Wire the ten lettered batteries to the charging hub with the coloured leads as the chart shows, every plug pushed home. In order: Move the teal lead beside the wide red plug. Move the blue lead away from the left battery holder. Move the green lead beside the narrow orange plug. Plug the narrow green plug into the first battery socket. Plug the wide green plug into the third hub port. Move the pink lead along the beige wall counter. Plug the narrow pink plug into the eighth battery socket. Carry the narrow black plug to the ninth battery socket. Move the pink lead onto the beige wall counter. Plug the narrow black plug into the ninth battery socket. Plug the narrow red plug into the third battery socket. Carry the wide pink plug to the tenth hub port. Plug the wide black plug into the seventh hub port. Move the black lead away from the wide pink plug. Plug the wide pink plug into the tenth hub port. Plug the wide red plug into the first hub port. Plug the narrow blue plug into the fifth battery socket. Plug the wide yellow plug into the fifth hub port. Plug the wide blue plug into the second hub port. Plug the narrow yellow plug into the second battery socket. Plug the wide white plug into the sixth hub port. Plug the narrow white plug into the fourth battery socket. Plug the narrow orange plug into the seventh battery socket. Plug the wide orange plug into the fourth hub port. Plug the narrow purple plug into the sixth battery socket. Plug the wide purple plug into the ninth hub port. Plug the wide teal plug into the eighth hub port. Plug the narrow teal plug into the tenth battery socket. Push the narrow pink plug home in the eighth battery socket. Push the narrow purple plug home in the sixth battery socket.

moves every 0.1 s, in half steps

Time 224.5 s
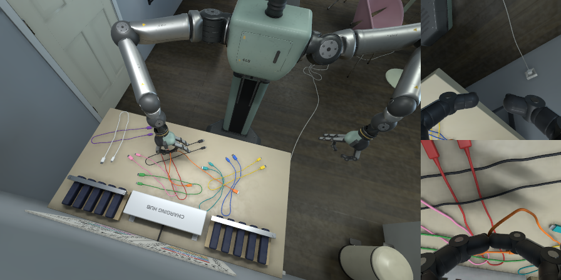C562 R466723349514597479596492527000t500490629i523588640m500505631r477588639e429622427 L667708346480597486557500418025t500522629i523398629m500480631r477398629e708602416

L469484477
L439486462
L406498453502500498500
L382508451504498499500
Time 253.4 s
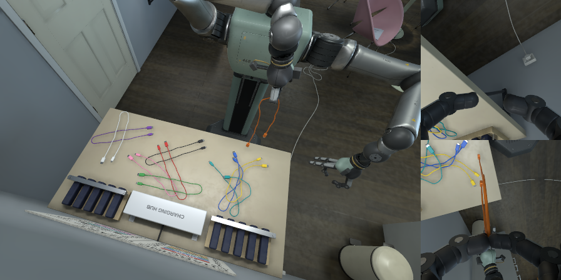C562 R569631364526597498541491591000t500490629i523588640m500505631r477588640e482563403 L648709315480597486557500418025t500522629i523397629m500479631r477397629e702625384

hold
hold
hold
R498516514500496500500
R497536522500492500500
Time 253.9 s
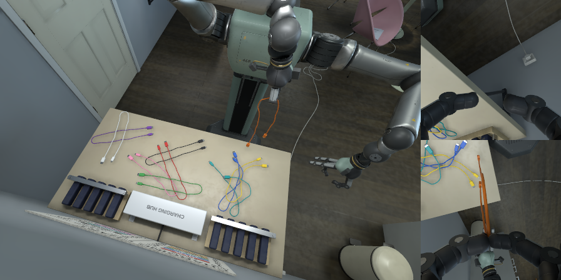C562 R569634365525597498539491592000t500490629i523588640m500505631r477588640e481564403 L648709315480597486557500418025t500522629i523397629m500479631r477397629e702625384

R490544523498490500500
R485542520500492500500
R477540519500492500500
R471540518500494500500
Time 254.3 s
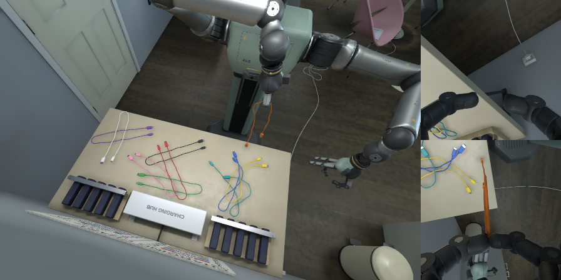C562 R565644369525597500533492594000t500490629i523588640m500505631r477588640e476568400 L648709314480597486557500418025t500522629i523397629m500479631r477397629e702625384

R465540519500494500500
R459544518500494500500
R455546517500496500500e463520506
R453546517500496500500
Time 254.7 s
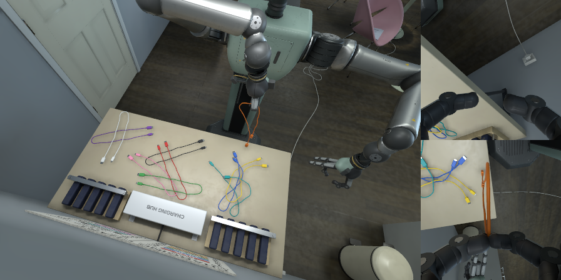C562 R557654372526597501530492595000t500490629i523588640m500505631r477588640e468573401 L648709314480597486557500418025t500522629i523397629m500479631r477397629e702625384

R451546517
R449548518500498500500
R448550520
R446550520
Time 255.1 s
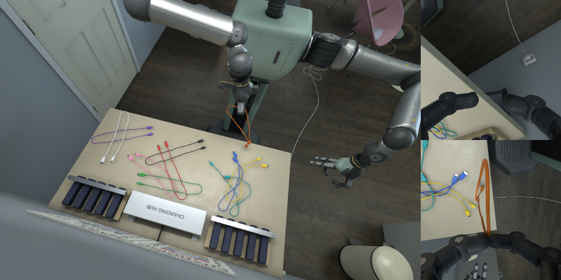C562 R546664376526597501528492596000t500490629i523588640m500505631r477588640e459580404 L648709314480597486557500418025t500522629i523397629m500479631r477397629e702625384

R444552520
R442554519e458532520
R442556519e458532524
R442554519
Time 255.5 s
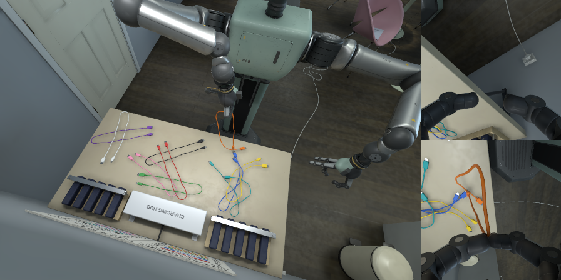C562 R534677380526597501529492595000t500490629i523588640m500505631r477588640e449587408 L648709315480597486557500418025t500522629i523397629m500479631r477397629e702625384

R442556519
R442558519500502500500
R442558519
R443558517500502502500
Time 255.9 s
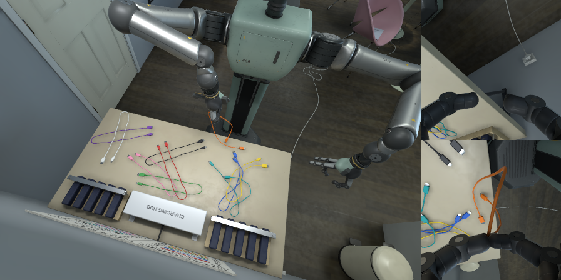C562 R521690384526597501529491595000t500490629i523588640m500505631r477588640e439598415 L648709315480597486557500418025t500522629i523397629m500479631r477397629e702625384

R443558517500504502500
R443558517e468540540
R442558519500502500500
R445556518500502500500
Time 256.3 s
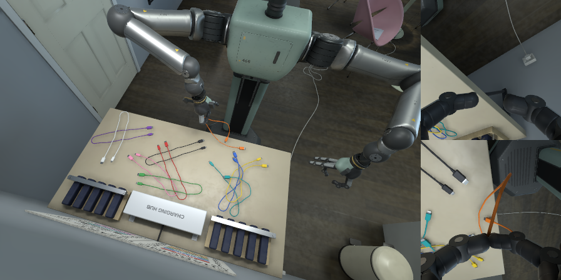C562 R509703387526597501531491595000t500490629i523588640m500505631r477588640e432607424 L648709315480597486557500418025t500522629i523397629m500479631r477397629e703626384

R445558518500504500500r500499501
R445558516
R445558518498502502500
R445558516498504502500e482548550
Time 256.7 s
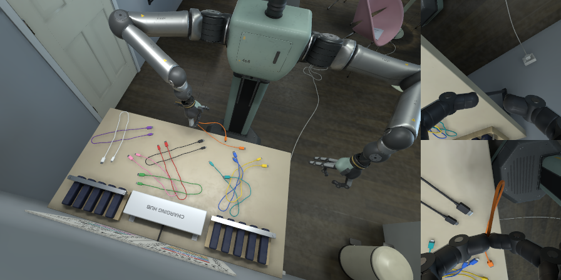C562 R497716391526597499533492594000t500490629i523588640m500505631r477588640e427617435 L648709315480597486557500418025t500522629i523397629m500479631r477397629e702625384

R447554516e486548548
R449552514500504500500r500500499e491542543
R451552513
R453550513
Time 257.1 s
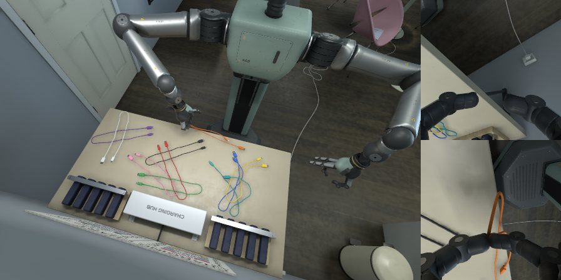C562 R486728394526597499535491593000t500490629i523588640m500505631r477587640e424626445 L648709315480597486557500418025t500522629i523397629m500479631r477397629e702625384

R458546512500502502500
R460544512500504502500r500501500
R464542513e499520522 Le499500496
R470536510
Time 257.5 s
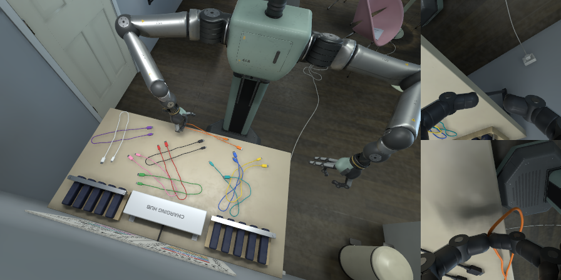C562 R477738396525597499537491593000t500490629i523588640m500505631r477588640e424630451 L648709315480597486557500418025t500522629i523397629m500479631r477397629e702625384

R477530507500502500500
R486520502
R493510503
hold
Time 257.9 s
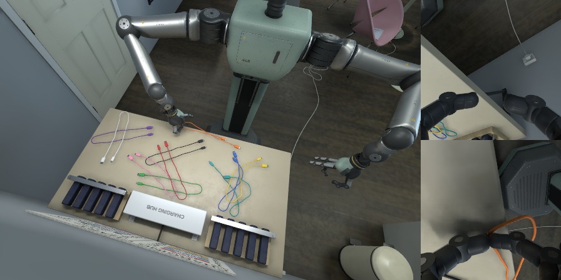C562 R475742396526597499538491592000t500490629i523588640m500505631r477588640e424632451 L648709315480597486557500418025t500522629i523397629m500479631r477397629e702625384

hold
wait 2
R502498500
R502498498
hold
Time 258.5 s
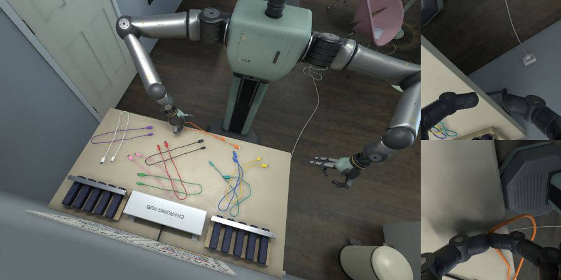C562 R475742396525597499538491592000t500490629i523588640m500505631r477588640e424632451 L648709315480597486557500418025t500522629i523397629m500479631r477397629e702625384

hold
R502500502
hold
R496494497
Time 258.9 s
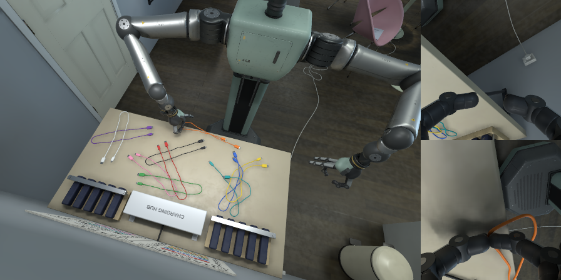C562 R475742396525597499538491592000t500490629i523588640m500505631r477588640e424632451 L648709315480597486557500418025t500522629i523397629m500479631r477397629e702625384

R485484490
R478480482
R477482478
R477490476
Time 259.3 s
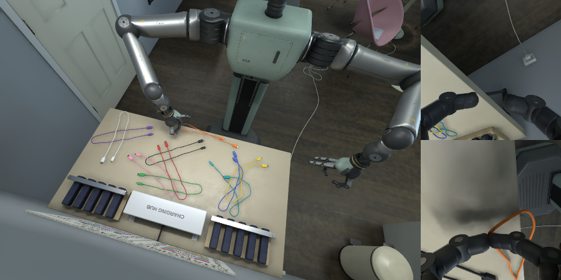C562 R471738391526597498538491592000t500490629i523588640m500505631r477588640e424631451 L648709315480597486557500418025t500522629i523397629m500479631r477397629e702625384

R478496474
R480504475
R481510477
R486516486
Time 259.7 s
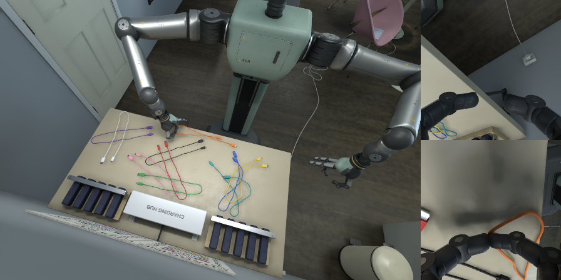C562 R466740386526597499538491592000t500490629i523588640m500505631r477588640e424631447 L648709315480597486557500418025t500522629i523397629m500479631r477397629e702625384

R493518493
R498514500
R500506502
hold
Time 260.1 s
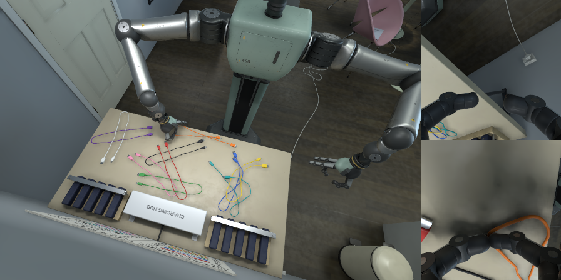C562 R466742385526597499538491592000t500490629i523588640m500505631r477588640e424632445 L648709315480597486557500418025t500522629i523397629m500479631r477397629e702625384

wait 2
Rt500501499i500502499m500497497r500502499
Rt500496500i500507495m500505499r500507495
Rt500490501i500511492m500513500r500512491
Rt500488501i500511492m500515500r500513490
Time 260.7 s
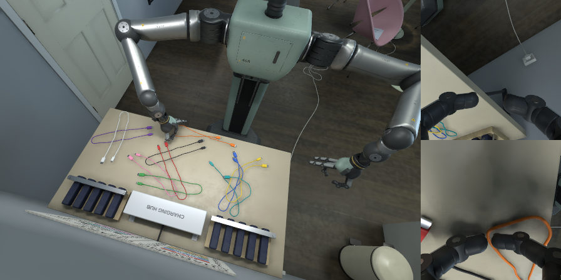C562 R466742385525597499538491592008t500485629i523595635m500511631r477596634e424632445 L648709315480597486557500418025t500522629i523397629m500479631r477397629e702625384

Ri500509492r500509493
hold
Rm500503500
hold
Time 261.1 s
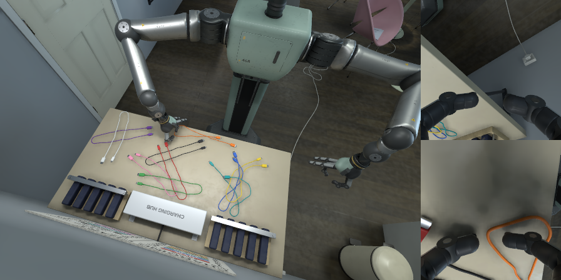C562 R466742385525597499538491592024t500478629i523602629m500520631r477602629e424632445 L648709315480597486557500418025t500522629i523397629m500479631r477397629e702625384

Ri500501500
Ri500500501
Ri500500501
hold
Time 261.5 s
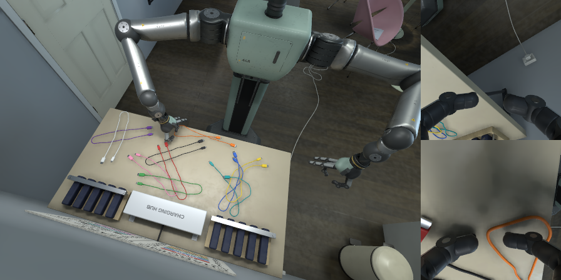C562 R466742385525597499538491592025t500478629i523603629m500520631r477602629e424632445 L648709315480597486557500418025t500522629i523397629m500479631r477397629e702625384

hold
Ri500501499
R500490502
R500476502
R500464502
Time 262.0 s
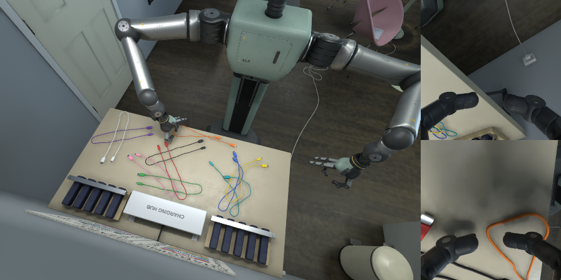C562 R466740385525597498538492592025t500478629i523601630m500520631r477602629e424631446 L648709315480597486557500418025t500522629i523397629m500479631r477397629e702625384

R502456502
R502454500
R500462502
R500476502
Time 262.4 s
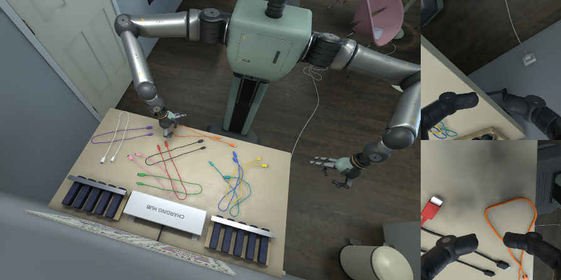C562 R466731385525597498538492592025t500478629i523601630m500520631r477602629e424629449 L648709315480597486557500418025t500522629i523397629m500479631r477397629e702625384

R500490502
hold
hold
L479490489500498500500
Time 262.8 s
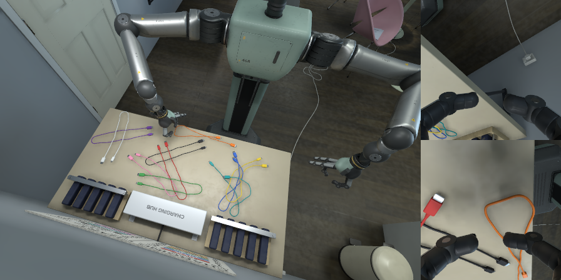C562 R466730385525597499538491592025t500478629i523601630m500520631r477602629e424629450 L648709315480597486557500418025t500522629i523397629m500479631r477397629e702625384

R502498502 L451484474500496498500
L414494468502488498500
L387512472502480498500
L373522470502474498500e420482401
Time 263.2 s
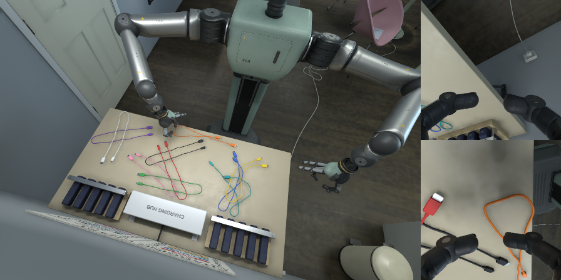C562 R466730385525597499538491592025t500478629i523601630m500520631r477602629e424629450 L631709308482597486564500423025t500522629i523397629m500479631r477397629e693622370

L375526471504470499500e406486400
L375530469505466497500e394496403
L378532467505462497500e379508408
L380532465506462499500e374512422
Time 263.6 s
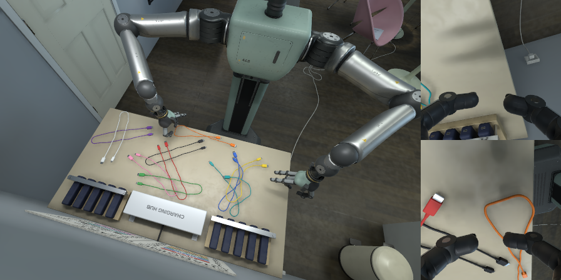C562 R466730385525597499538491592025t500478629i523601630m500520631r477602629e424628450 L604716301489598486581500442025t500522629i523397629m500479631r477397629e670621349

L380534465506462499500
L382534466506464499500
L382532466504466499500
L382534466504468501500
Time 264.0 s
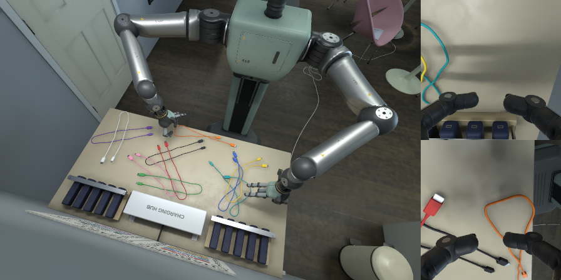C562 R466730385525597499538491592025t500478629i523601630m500520631r477602629e424629450 L577723293495599488594501467025t500522629i523397629m500479631r477397629e640627338

L386534466504472501500
L397532470502480500500
L411530474500488500500
L438534480500494500500
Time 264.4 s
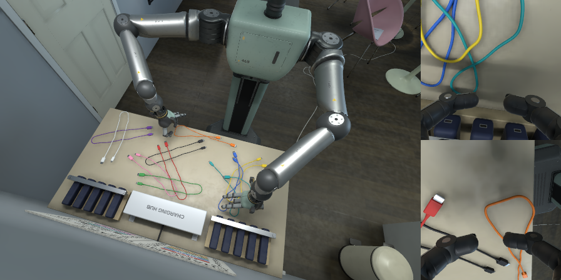C562 R465730385526597499538491592025t500478629i523601630m500520631r477602629e424629450 L553731286497600491598502482025t500522629i523397629m500479631r477397629e609635338

L469532489
L490520496498500502500
hold
hold
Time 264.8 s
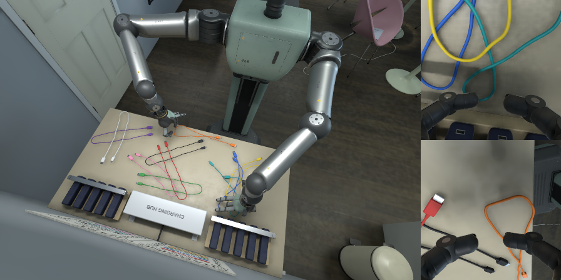C562 R466730385526597499538491592025t500478629i523601630m500520631r477602629e424629450 L549736284497599490599502484025t500522629i523397629m500479631r477397629e601639340

hold
hold
hold
L506498501
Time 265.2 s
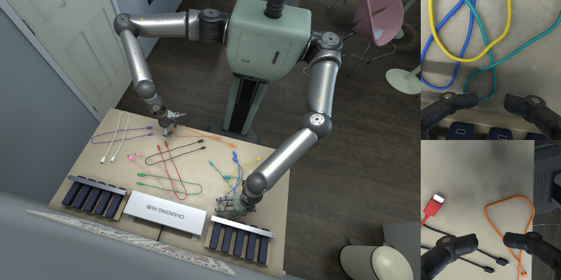C562 R465730385526597499538491592025t500478629i523601630m500520631r477602629e424629450 L549736284497599490599502483025t500522629i523397629m500479631r477397629e601639340

L508498501
hold
hold
hold
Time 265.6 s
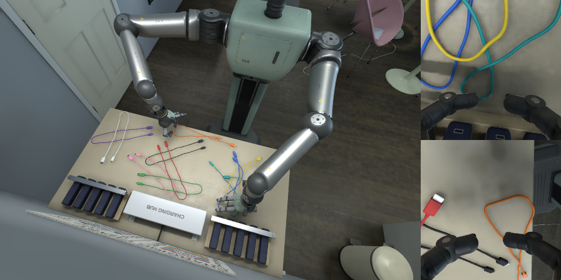C562 R466730385526597499538491592025t500478629i523601630m500520631r477602629e424629450 L549736284496599490599502483025t500522629i523397629m500479631r477397629e602638340

L502514500500494500500t500497500m500504500
L504530499500490500500t500496500m500505500
L504540501500492500500t500496500
L504540501500494500500t500500499m500501499
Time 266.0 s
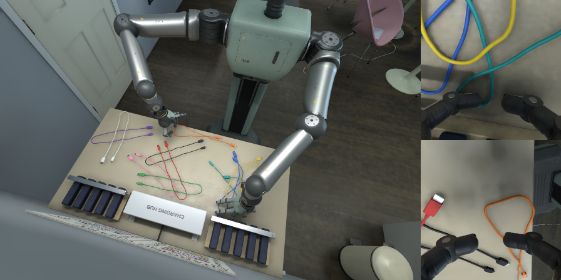C562 R465730385526597499538491592025t500478629i523601630m500520631r477602629e424629450 L549741283497599490599502488019t500520629i523397629m500483631r477397629e598643342

L504526503t500498499i500502502m500504498r500501501
L501518504t500499501i500500501m500500501r500500499
Lt500502502m500501501
L501516506t500500502i500503502m500503500r500501501
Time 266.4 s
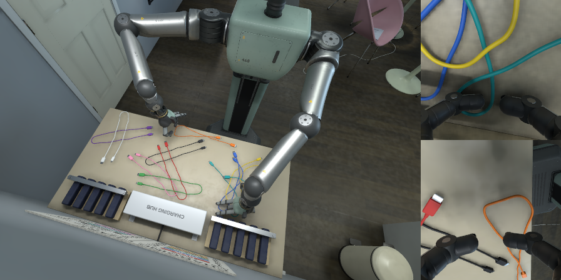C562 R466730386525597498538492592025t500478629i523601630m500520631r477602629e424629450 L550743283497599490599502490014t500518626i523397629m500486629r477400631e595645343

Lt500498500i500506505m500506498r500504503
Li500509507m500506498r500506505
Lt500497501i500510508m500505499r500507506
Li500510508r500506505
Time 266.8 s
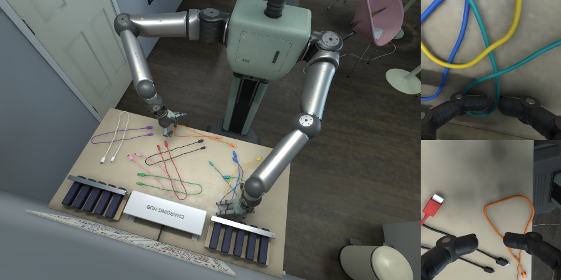C562 R466730386526597499538491592025t500478629i523601630m500520631r477602629e424629450 L549744283495599490599504490007t500516625i523400631m500491627r477404635e596645343

Lt500502504i500497498m500497504r500493494
Lt500499504m500500504
Lt500498504m500502503
Lt500498504
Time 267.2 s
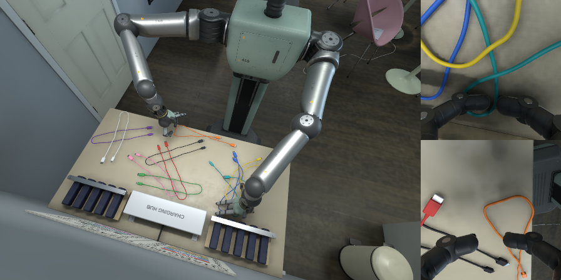C562 R465730386526597498538492592025t500478629i523601630m500520631r477602629e424629450 L549744283496599490599503490005t500514626i523399630m500492629r477398630e596645343

Lt500497503m500503502r500499499
Lt500497503m500503502
Lm500503502
Lt500498503m500503502
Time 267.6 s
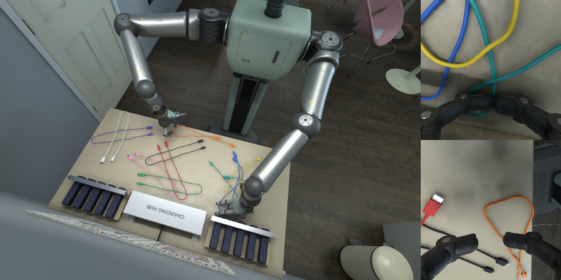C562 R466730386526597498538492592025t500478629i523601630m500520631r477602629e424629450 L549743283497599490599502490000t500511627i523398630m500495629r477398629e596645343

Lt500503502
hold
Lt500501501m500501500r500501501
Lt500498500i500502501m500503498r500503503
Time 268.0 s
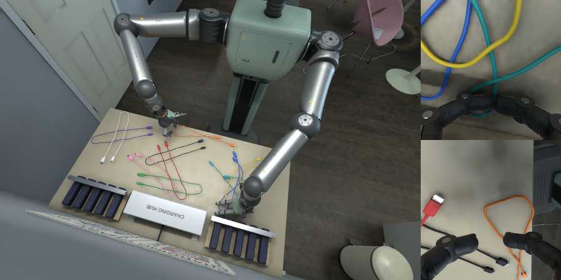C562 R465730386526597498538491592025t500478629i523601630m500520631r477602629e424629450 L549743283497599490599502490000t500512626i523398630m500496629r477398629e596645343

Lt500496500i500505505m500505498r500506505
Li500508507m500506498r500507506
Li500509508r500507505
Li500507506r500506505
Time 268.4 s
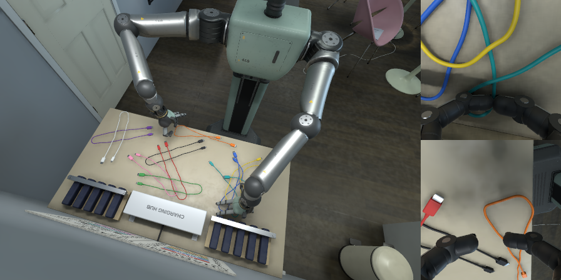C562 R466730386526597498538492592025t500478629i523601630m500520631r477602629e424629450 L549743283496599490599503490000t500511626i523400631m500495628r477404635e596645343

Li500508507r500507505
Li500509507
Lr500507505
Li500508506
hold
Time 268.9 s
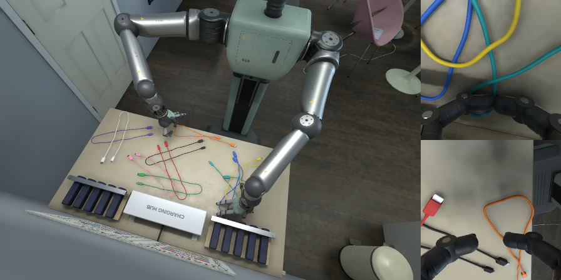C562 R466730386526597498538492592025t500478629i523601630m500520631r477602629e424629450 L549743283495599490599504490000t500511626i523401632m500496629r477406637e596645343

Li500507505r500505504
Li500506505
L507514505
L507508505
L507500505i500508506
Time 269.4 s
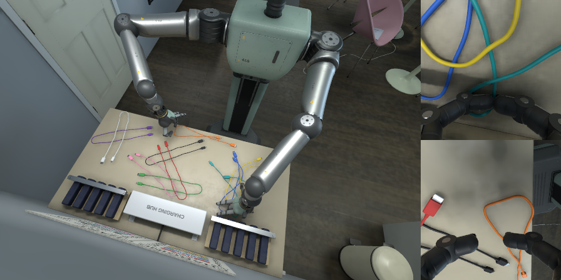C562 R465730386526597499538491592025t500478629i523601630m500520631r477602629e424629450 L549743283495599490599504490000t500511627i523401633m500496629r477407637e597645343

L507492507t500496499i500509506
L505478509i500508506m500507496
L502466512t500495499
L498460514i500507504e503470494
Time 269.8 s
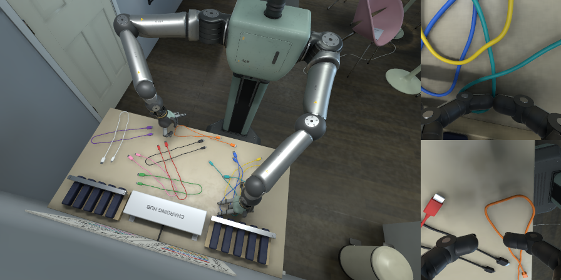C562 R466730385526597499538491592025t500478629i523601630m500520631r477602629e424629450 L549739284497599490599502490000t500511628i523409638m500496630r477413641e599642341

L494460513t500495498
L488462512t500496498i500504503m500507496
L484462512t500498499i500505503m500505497r500498498
L482462511i500503501m500504498r500496497
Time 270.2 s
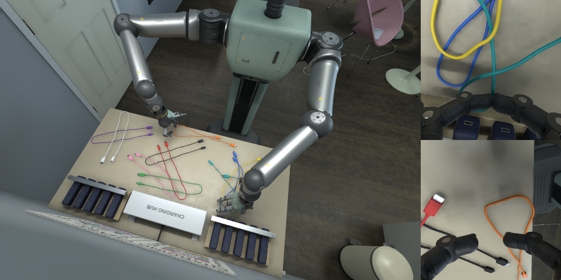C562 R465730385526597499538491592025t500478629i523601630m500520631r477602629e424629450 L546731286497599490599502490000t500510628i523414642m500495631r477413642e600636340

L480460511i500497498r500494496
L478458513i500496497r500493495
L474456512500502500500r500493495
L474456512500504500500
